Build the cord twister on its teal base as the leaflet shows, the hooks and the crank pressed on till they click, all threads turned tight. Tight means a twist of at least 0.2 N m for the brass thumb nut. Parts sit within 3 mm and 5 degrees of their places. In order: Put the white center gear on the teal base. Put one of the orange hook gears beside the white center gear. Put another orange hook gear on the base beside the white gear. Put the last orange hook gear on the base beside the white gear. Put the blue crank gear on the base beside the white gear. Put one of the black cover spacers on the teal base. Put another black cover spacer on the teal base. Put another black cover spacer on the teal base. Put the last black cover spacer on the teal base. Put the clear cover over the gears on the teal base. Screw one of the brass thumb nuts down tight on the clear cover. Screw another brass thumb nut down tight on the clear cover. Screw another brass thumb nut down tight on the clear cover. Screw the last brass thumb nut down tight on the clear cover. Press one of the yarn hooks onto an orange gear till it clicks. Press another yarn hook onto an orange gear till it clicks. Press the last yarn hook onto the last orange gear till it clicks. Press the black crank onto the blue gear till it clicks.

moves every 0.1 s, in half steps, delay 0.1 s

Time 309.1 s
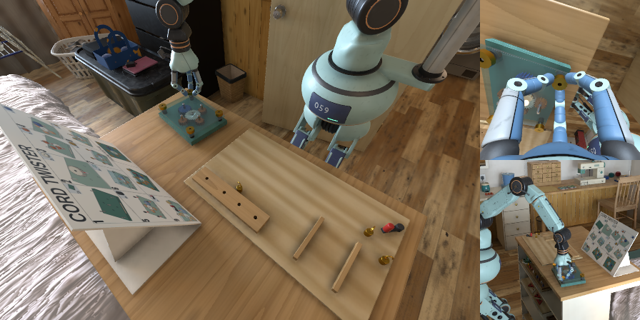C551 R460611424500600500594500535021t500481646i517509646m485509646e523488418

Rt500497500i503502500m496501500
hold
R500502500500500500500i502501500m497501500
Rt500499500i501501500
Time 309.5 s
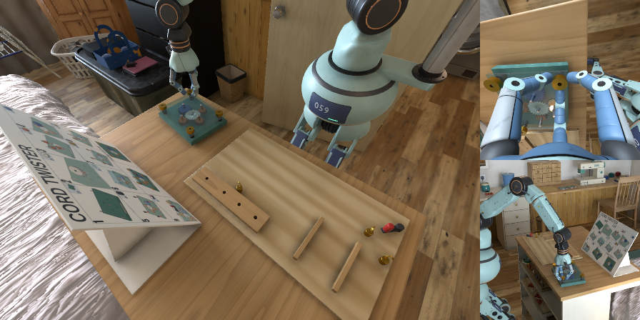C551 R460611424500600500599500516028t500478646i520511646m481511646e523488418

R500500500500490500500i501501500
R500498500500446500500
R500500500500404500500t500499501
R500500500502388501500
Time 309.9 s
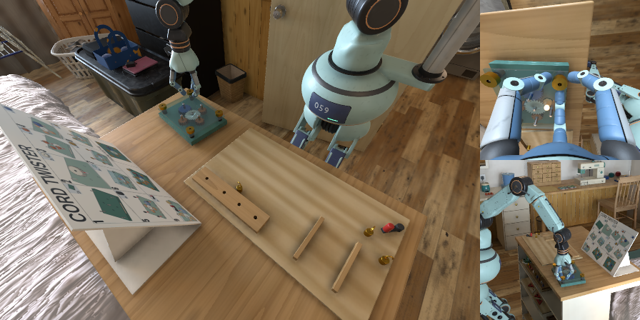C551 R460611424500600500591500542031t500477646i521511647m480512646e523488418

R500500500502382501500
R500500500500382500500
R500500500500382500500
R500500500500382500500
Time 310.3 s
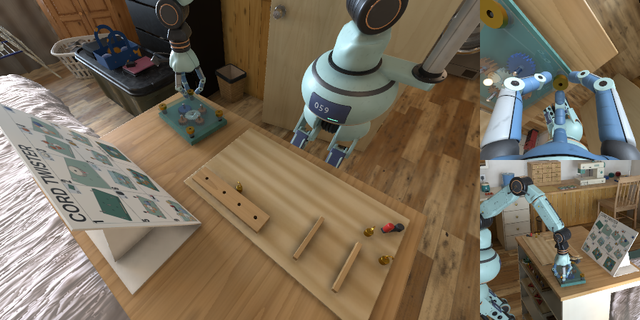C551 R460611424500600500536500593031t500476647i521512647m480512646e523488418

R500500500500384500500
R500500500502384501500
R499500502502384501500
R500500500500384500500
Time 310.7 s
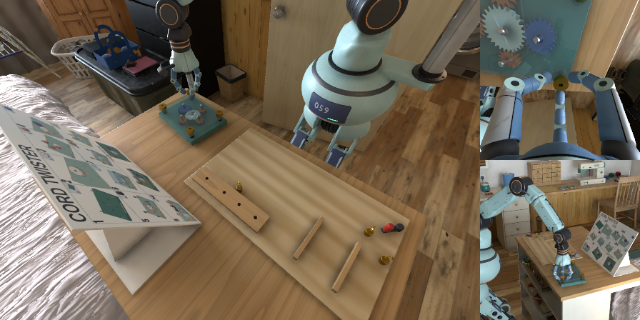C551 R460611424500600500450500587031t500476647i521512647m480512646e523488418

R500500500501384498500
R500500500502384501500
R500500500502382501500
R500500500500384500500
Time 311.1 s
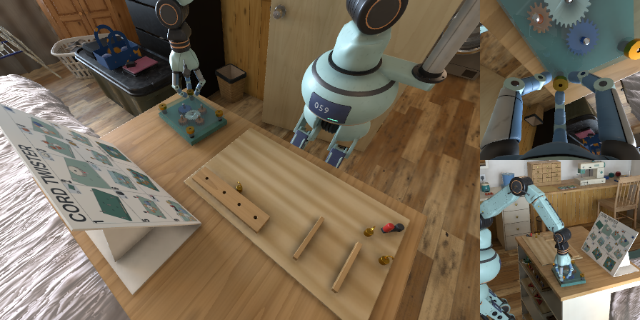C551 R460611424500600500401500516031t500476647i521512647m480512646e523488418

R500500500501382498500
R500500500502384501500
R500500500502384501500
R500500500502384501500
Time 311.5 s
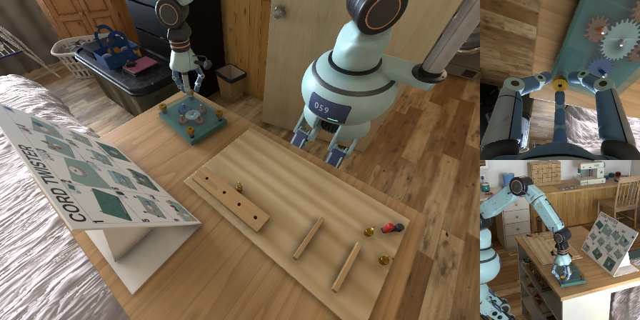C551 R460611424499600500433499426031t500476647i521512647m480512646e523488418

R500502500501384498500
R500500500501384498500
R500500500502384501500
R500500500502382501500
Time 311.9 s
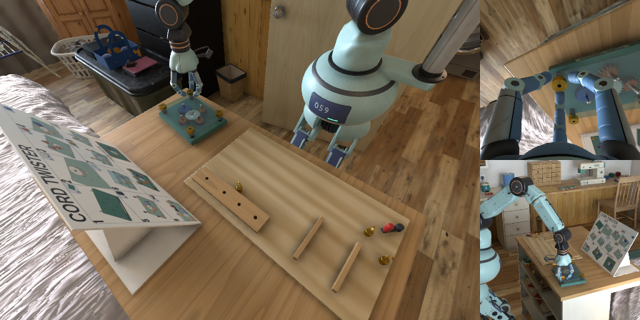C551 R460611424500600500503500400031t500476647i521512647m480512646e523489418

R500500500500384500500t500506500i496498500m504498500
R500500500500382500500
R500500500502394501500t500506500i496498500m504498500
R500500500500438500500t500500499i496498500m504498500
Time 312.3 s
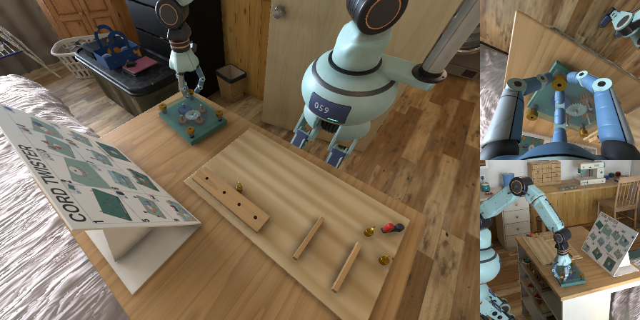C551 R460611424500600500585500448024t500480647i518510647m482510646e523488418

R501500498500480500500i496498500m504498500
Rt500503499i499499500m501500500
Rt500507498i496497498m504498498
R500500500500512500500t500511497i491495495m508495496
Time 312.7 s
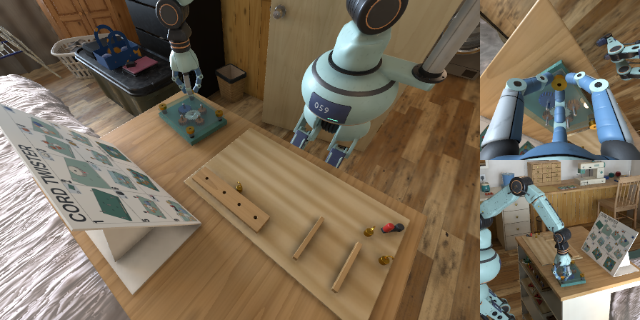C551 R460611424500600500593500464022t500480647i516509647m484509647e523488418

R500500500500556500500t500511495i489493493m510494494
R500500500498598499500t500510496
R500500500498616499500m509493495
R500498500500618500500i490494495m508493495
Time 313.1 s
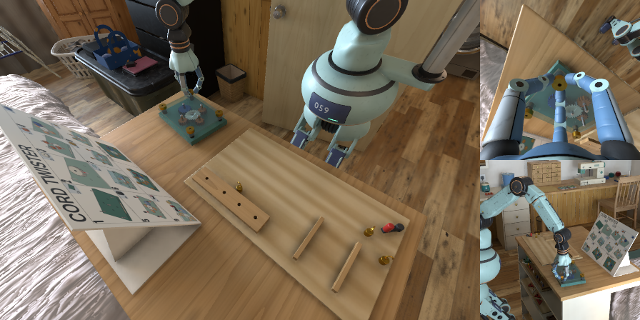C551 R460611424500600500564500423019t500482647i515509646m486509646e523489418

R500498500500618500500
R500498500498618499500
R500498500498620499500
R500498500500618500500
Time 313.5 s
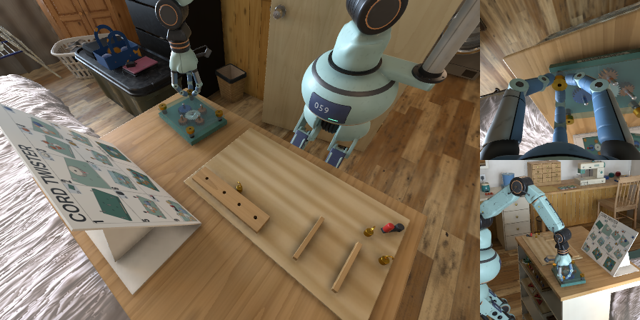C551 R460611424500600500481500402020t500482647i515509646m485509646e523489418

R500498500500618500500
R500498500497618501500
R500498500497620501500
R500498500500618500500
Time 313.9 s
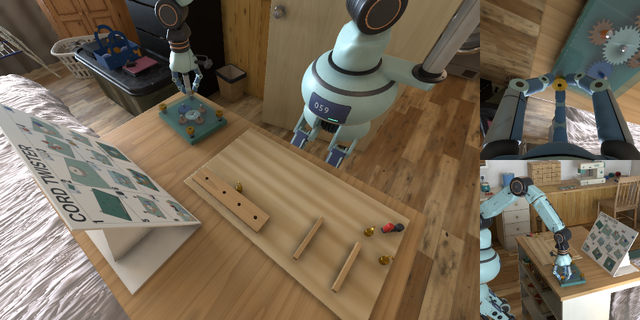C551 R460611424500600500417500444020t500482647i515509646m485509646e523489418

R500498500500618500500
R500498500498620499500i490493495m508492495
R500498500497620501500
R502498501499618502500
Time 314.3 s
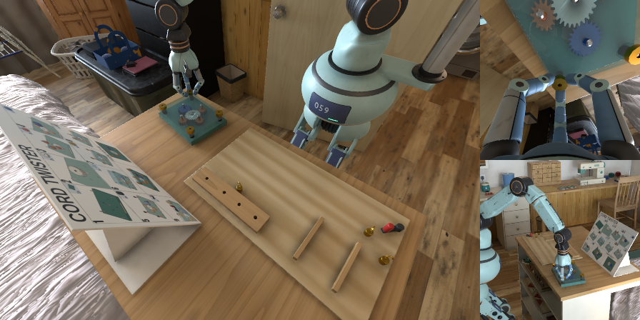C551 R460611424500600500409500540020t500482647i515509646m485509646e523489418

R502498501500620500500
R500498500500618500500
R500498500500618500500
R502498501498620499500
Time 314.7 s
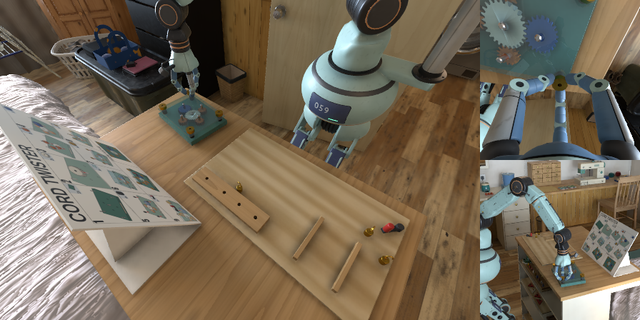C551 R460611424500600500474500597020t500482647i515509646m485509646e523489418

R502498501497620501500
R501498498500618500500
R501498498500618500500
R501498498500618500500t500507497i493494496m506494496
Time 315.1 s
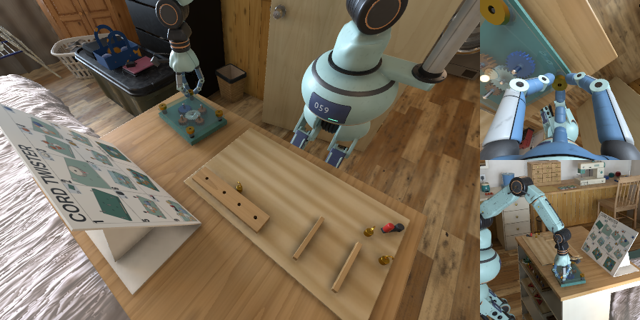C551 R460611424500600500551500586020t500482647i515509646m485509646e523489418

R500498500500618500500t500502499i498498499m502498499
R500498500500608500500t500499500i501501500m499501500
R500498500500564500500t500497500i503502500m497501500
Rt500495500i504503500m496502500
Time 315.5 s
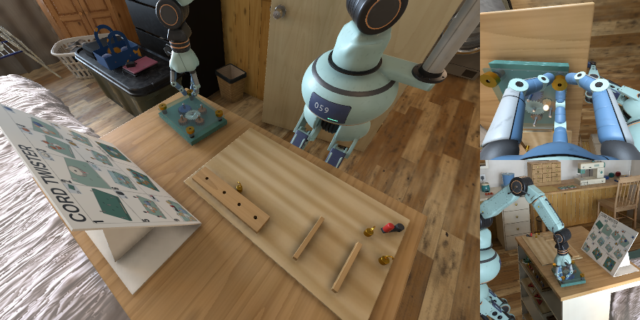C551 R460611424500600500599500512023t500480647i517510647m484511646e523488418

hold
R500500500500500500500m498501500
Rm498500500
R500500500500488500500
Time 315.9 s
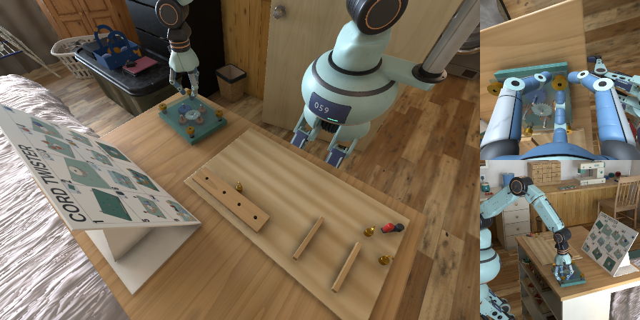C551 R460611424500600500600500508031t500476647i520512647m481512646e523488418

R500500500500444500500
R500500500500402500500
R500502500500386500500
R500502500502384501500
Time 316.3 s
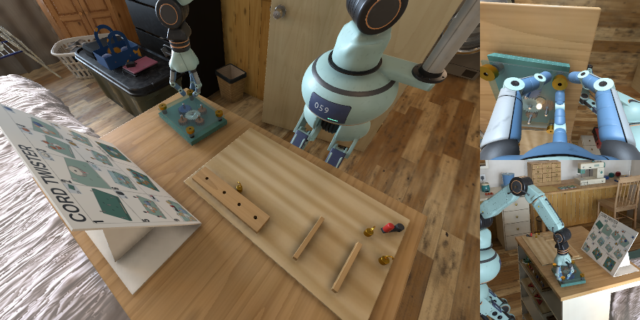C551 R460611424500600500583500556032t500476647i520512647m480512646e523488418

R500500500502382501500
R500498500500382500500
R500500500500382500500
R500500500500380500500
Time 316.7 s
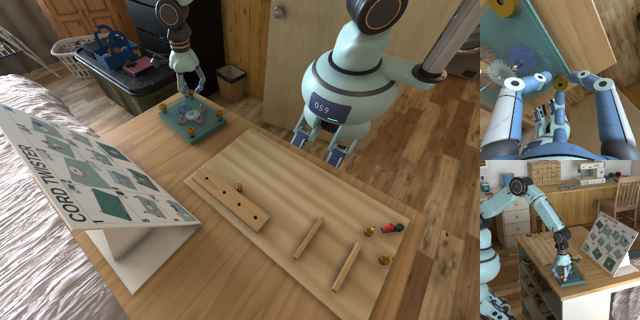C551 R460611424500600500520500598032t500476647i520512647m479512646e523488418

R500500500502382501500
R500500500502382501500
R500500500501382498500
R500500500501384498500
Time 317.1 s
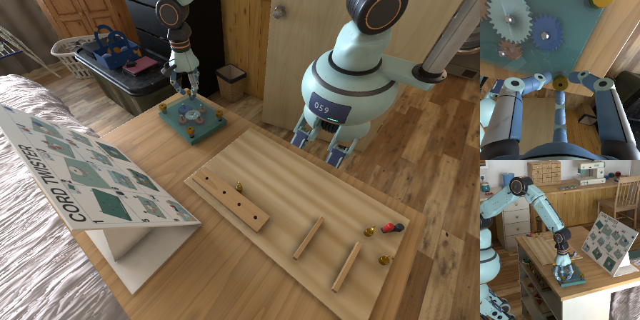C551 R460611424500600500428500569032t500476647i520512647m479512646e523488418

R500500500500382500500
R500500500500382500500
R500500500502384501500
R500500500502382501500
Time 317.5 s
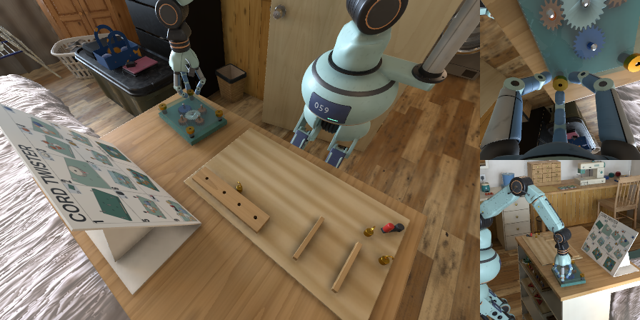C551 R460611424500600500400500498032t500476647i520512647m479512646e523488418

R500500500500380500500
R500500500500382500500
R500500500502384501500
R500500500502382501500
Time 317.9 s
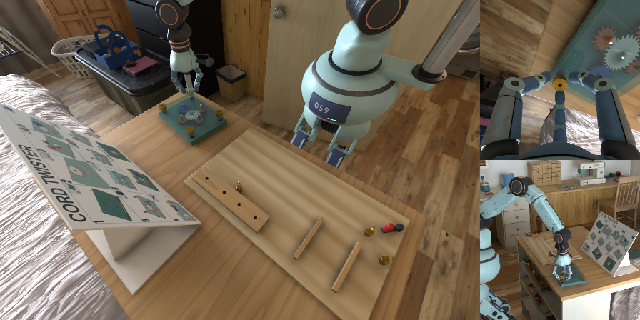C551 R460611424500600500449500414032t500476647i520512647m479512646e523488418

R500500500503382499500
R500500500503380499500
R500500500500382500500
R500500500500382500500t500506500i495497500m504498501
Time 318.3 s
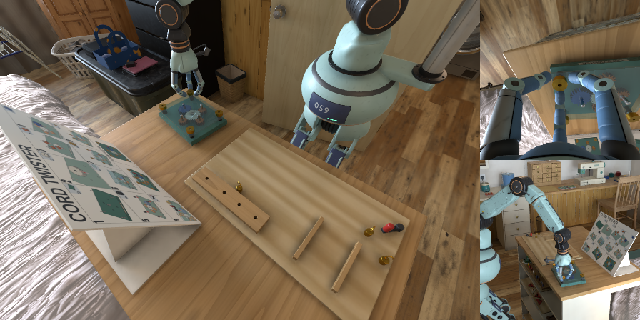C551 R460611424500600500535500406032t500476647i520512647m479512646e523488418

R500500500500382500500
R500500500502392501500t500506500i495497500m504498500
R500500500502436501500t500502499i495497499m506497499
R501500498500478500500t500501499i499499499m506497499
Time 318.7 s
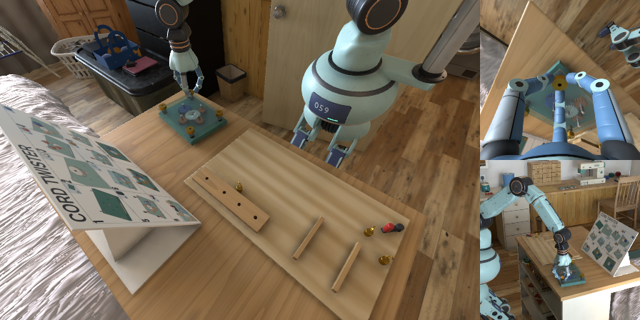C551 R460611424500600500592500460023t500481647i516510647m483510647e523488418

Rt500504499i497497499m503498499
R500500500t500508497i493495496m506497496
R500500500500512500500t500510497i491494496m507496496
R500500500500554500500t500509496
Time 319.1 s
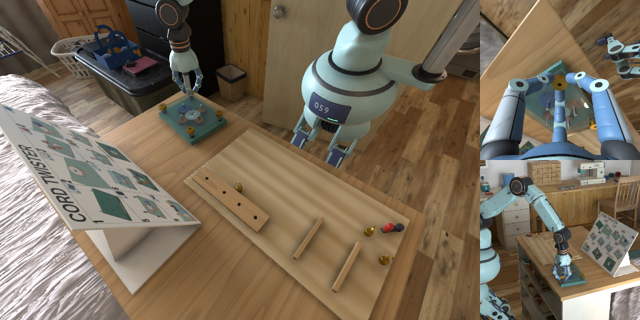C551 R460611424500600500593500463021t500481647i516510647m484509647e523488418

R500500500500596500500
R500500500498616499500i490494495m507494496
R500498500498620499500t500509496m508493495
R500498500500618500500t500510496i488493494m509493495
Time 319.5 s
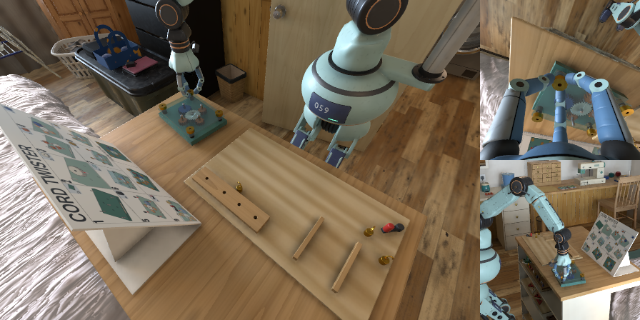C551 R460611424500600500555500417020t500482647i516509647m485510647e523489418

R500500500500618500500m510492495
R500498500500618500500
R500498500498618499500i488493494
R500500500497616501500
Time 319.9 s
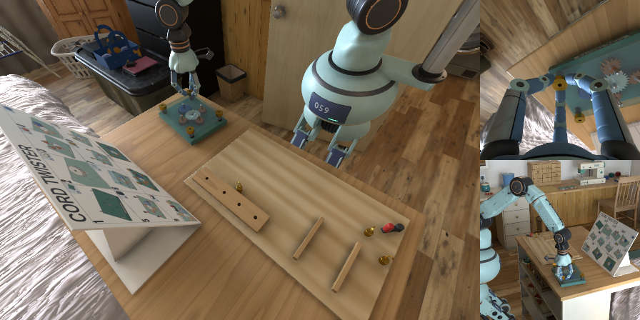C551 R460611424500600500459500409020t500482647i515509647m485510647e523489418

R502498501500616500500
R502498501500618500500
R500500500500620500500
R502498501498620499500
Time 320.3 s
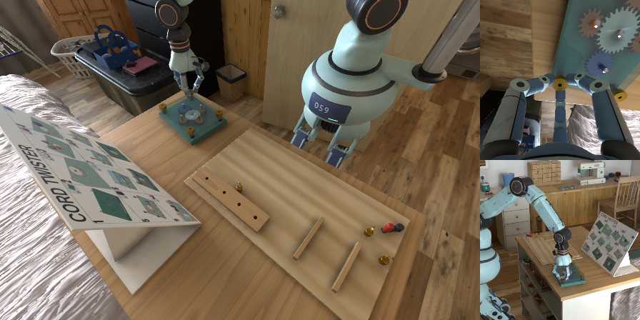C551 R460611424500600500403500475020t500483647i515510647m485510647e523489418

R502498501497618501500
R502498501499618502500
R502498501500618500500
R502498501498618499500
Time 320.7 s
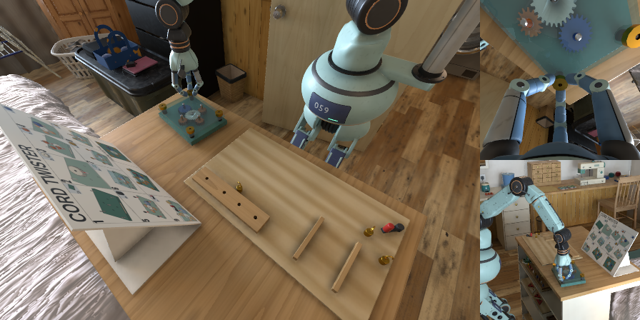C551 R460611424500600500420500560020t500483647i516510647m485510647e523488418

R502498501498618499500m509491494
R502498501500620500500
R502498501500620500500
R503498499500618500500
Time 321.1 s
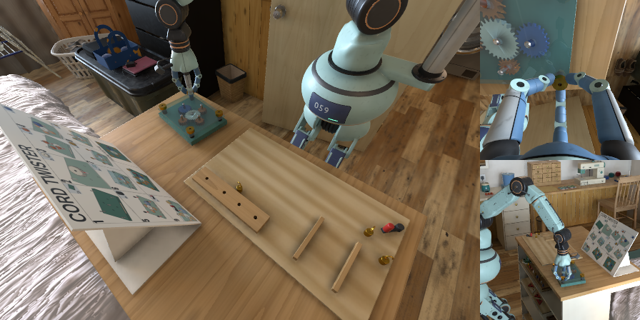C551 R460611424500600500497500600020t500482647i516509647m486509646e523488418

R501498498500618500500
R500498500500618500500
R500498500499620502500t500507497i491495496m505494497
R500498500499620502500t500502499i497499499m502498499
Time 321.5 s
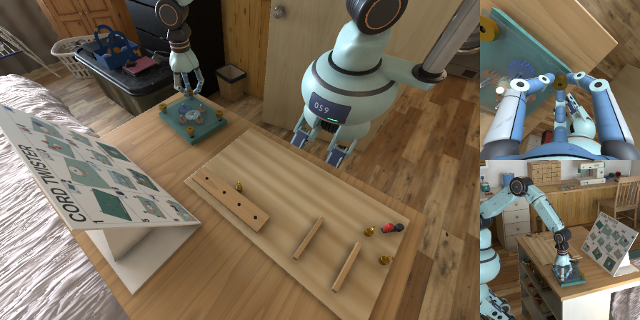C551 R460611424500600500568500573020t500482647i516509647m486509646e523489418

R501498498498608499500t500499500i501501500m499501500
R501498498498564499500t500497500i503502500m498502500
R500500500500522500500t500495500i505502500m496502500
Rt500495499i505502499m495502499
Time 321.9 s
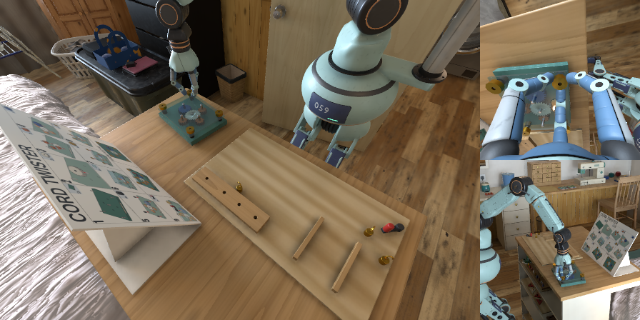C551 R460611424500600500600500510024t500480647i517510647m484511647e523488418

Ri502501500m496501500
Rt500499500
R500500500500488500500
R502500501500444500500t500501500
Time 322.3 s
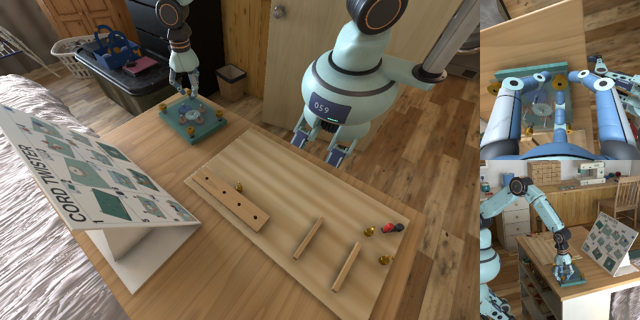C551 R460611424500600500600500508032t500475647i521512647m480512646e523488418

R502500501500402500500
R500500500502384501500
R500500500502382501500
R500500500500382500500
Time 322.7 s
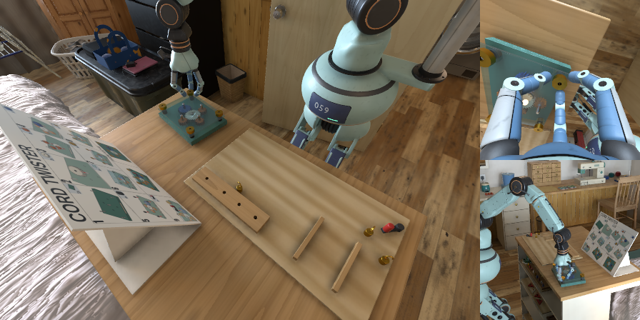C551 R460611424500600500569500572032t500476647i521512647m479512647e523488418

R500500500500382500500
R500500500502382501500
R500500500502380501500
R500500500501380498500
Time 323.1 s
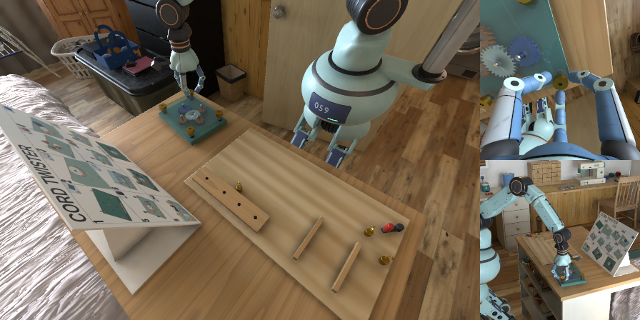C551 R460611424500600500498500600032t500476647i521512647m479512647e523488418

R500500500501384498500
R500500500500382500500
R500500500500382500500
R500500500500382500500
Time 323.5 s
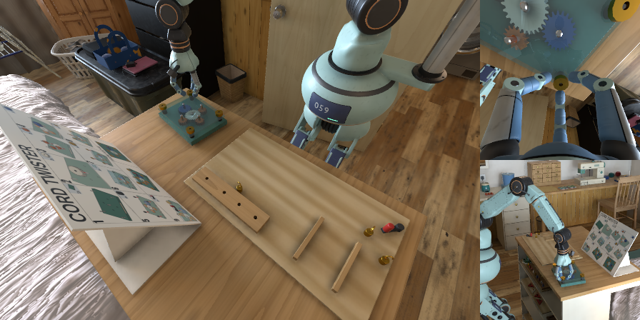C551 R460611424500600500414500551032t500476647i521512647m479512647e523488418

R500500500502382501500
R500500500502382501500
R500500500500382500500
R500500500501380498500
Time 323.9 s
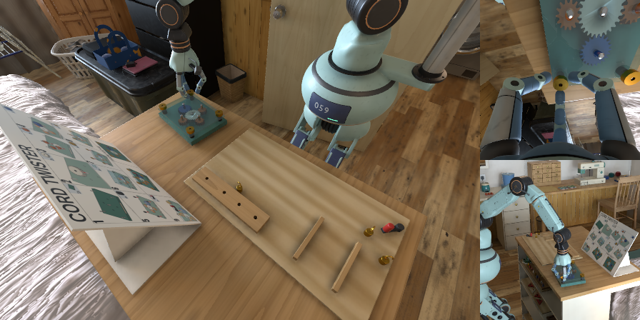C551 R460611424500600500406500465032t500476647i521512647m479512647e523488418

R500500500502382501500
R500500500502382501500
R500500500500382500500
R500500500501380498500
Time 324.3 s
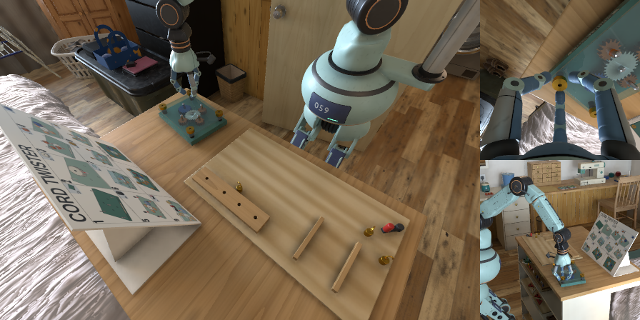C551 R460611424500600500469500405032t500476647i521512647m479512647e523488418

R500500500502382501500
R500500500502382501500
R500500500502382501500t500505500i494497500m504497500
R500500500500382500500
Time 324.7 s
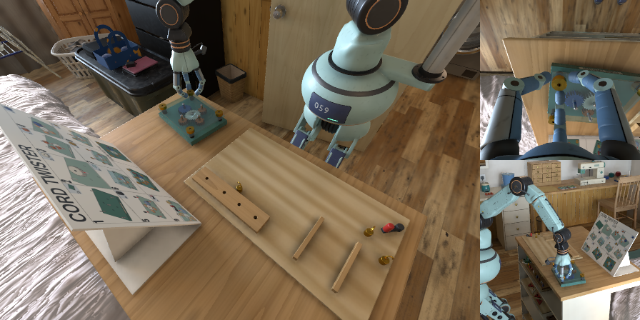C551 R460611424500600500545500411032t500476647i521512647m479512647e523488418

R500500500500394500500t500505500i494497499m505497500
R500500500500436500500t500501500i494496499m505497500
R500500500500478500500i499498500m505497500
Rt500504498i497497498m503499498
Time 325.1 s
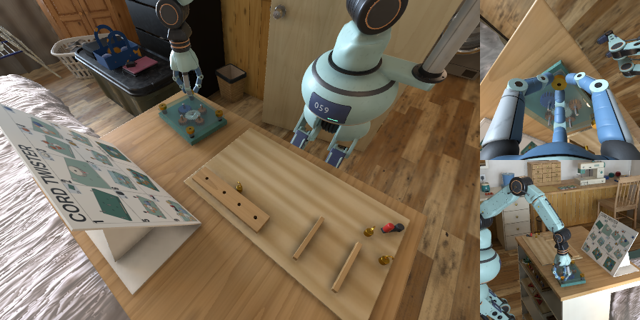C551 R460611424500600500593500462022t500480647i515510647m484509647e523488418

Rt500508497i492495496m507497496
R498500499500512500500t500509497i491494495m508496496
R498500499500554500500t500508497m507496496
R501500498500596500500t500507497m507495496
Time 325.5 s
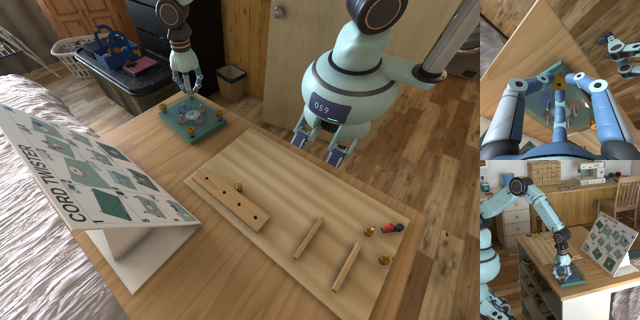C551 R460611424500600500589500455020t500481647i515509647m485510647e523488418

R501500498500614500500i491494495m507494496
R498500499500618500500t500508497i489494495m507493496
R498500499500618500500t500509496i488494494m509493495
R498500499498618499500t500510496i488493494m509492495
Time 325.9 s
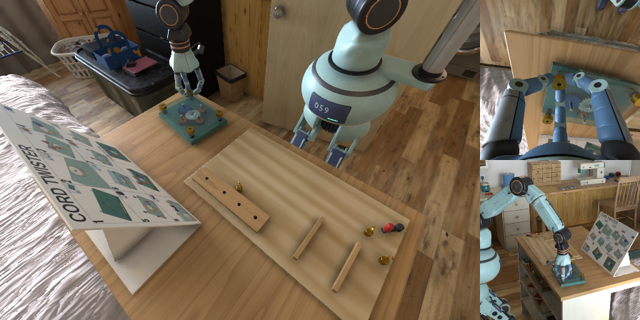C551 R460611424500600500525501403020t500481647i515509647m485509646e523488418

R498500499497620501500
R500500500500618500500
R500500500500618500500
R500500500498620499500
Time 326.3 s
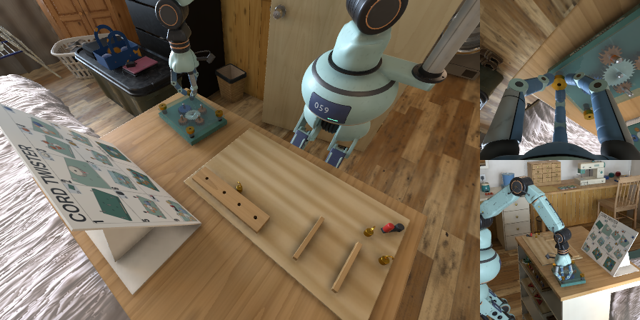C551 R460611424500600500449500414019t500481647i515509647m485509646e523489418

R499500502497618501500
R499500502500620500500
R500500500500618500500
R500500500500618500500
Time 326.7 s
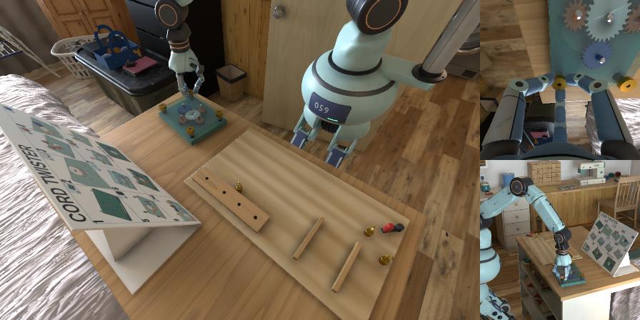C551 R459611424500600501400500498019t500481647i515509647m485509646e523489418

R499500502497618501500
R500500500497618501500
R502500501500620500500
R502500501500620500500t500509496m509491495
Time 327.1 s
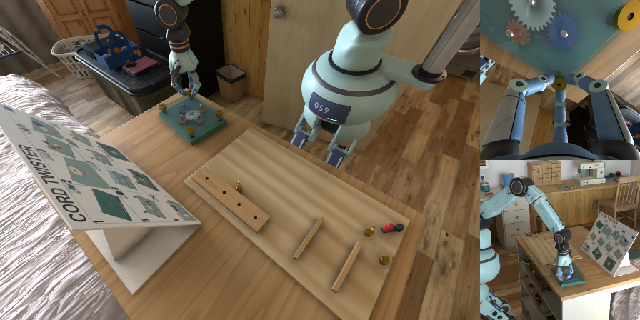C551 R459611424500600500436500576019t500481647i515509647m485509646e523489418

R500500500500618500500
R502500501500618500500
R502500501500616500500
R501500498499618502500
